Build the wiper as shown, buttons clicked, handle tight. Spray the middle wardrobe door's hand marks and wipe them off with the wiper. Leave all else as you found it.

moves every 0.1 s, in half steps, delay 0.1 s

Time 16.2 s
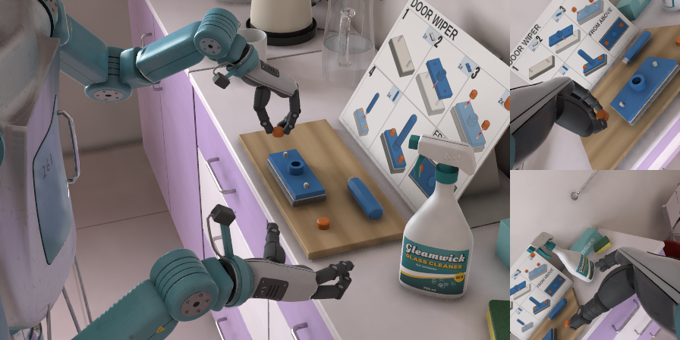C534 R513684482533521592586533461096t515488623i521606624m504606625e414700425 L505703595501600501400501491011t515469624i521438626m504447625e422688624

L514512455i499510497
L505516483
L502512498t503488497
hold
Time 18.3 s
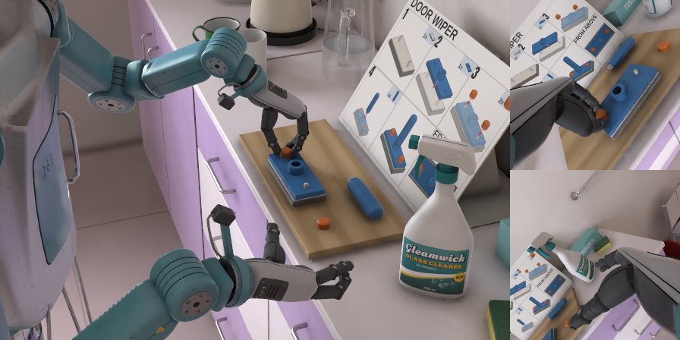C534 R513684482533521592586533461096t515488623i521606624m504606625e414700425 L508708588502600501400502496011t515468624i521438626m504447624e424690619

L500498498t500501500i500499500m500499500
L500496500500502500500t500502500i500498500m500498500
L500490500t500502500i500498500m500497500
L502486500t500503500i500497500m500496500
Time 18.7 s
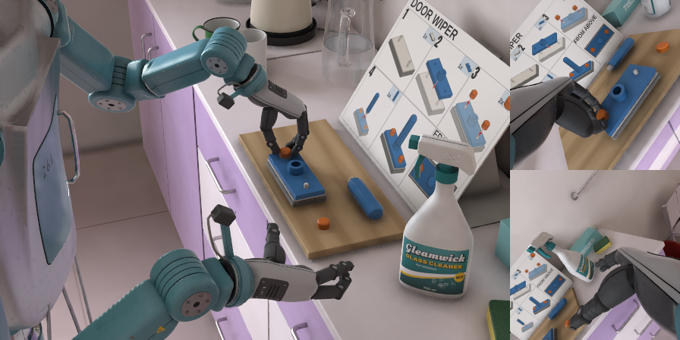C534 R513684482533521592586533461096t515488623i521606624m504606625e414700425 L507708588501600501400502497015t515470624i521435626m504445624e425690619

L504484499t500504500i500496500m500490501
L506484501t500502500i500498499m500490501
L513488502i500500499
L518492501t500499500
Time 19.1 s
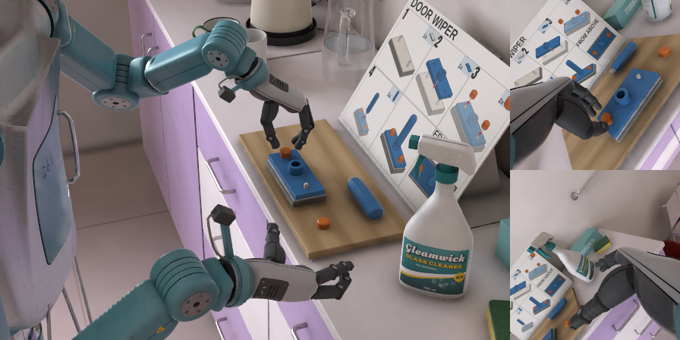C534 R513684482533521592586533461096t515488623i521606624m504606625e414700425 L508704588502600501400502497024t515474624i521432626m504436625e427689619

L520498500i500501500
L518502501
L513504502
L506506501
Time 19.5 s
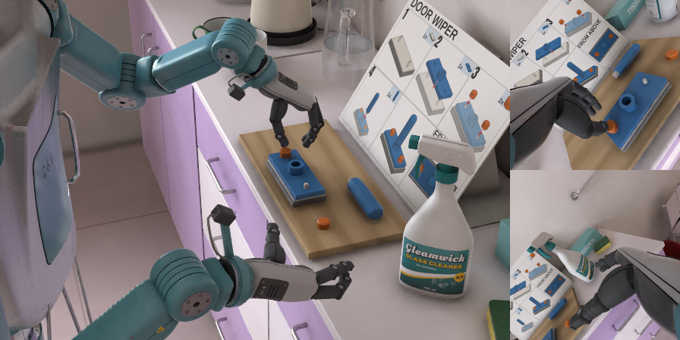C534 R513684482533521592586533461096t515488623i521606624m504606625e414700425 L512704588501600501400502497024t515473624i521433625m504434625e430688618

L502510500
L500514500
L500516500
L500518500
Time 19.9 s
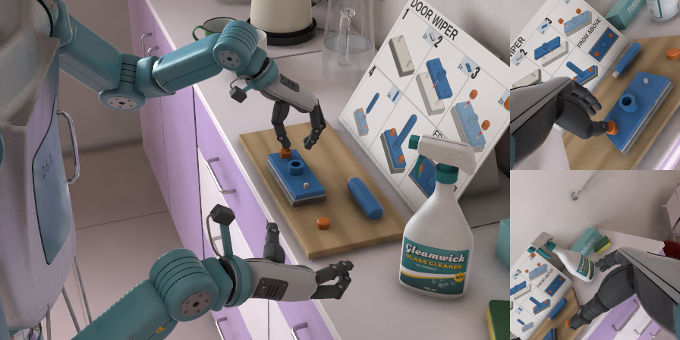C534 R512684482533521592586533461096t515488623i521606624m504606625e414700425 L513705588502600501400502497024t515473624i521434625m504434625e430689618

L500518500
hold
L498504500
L498492500
L500490500
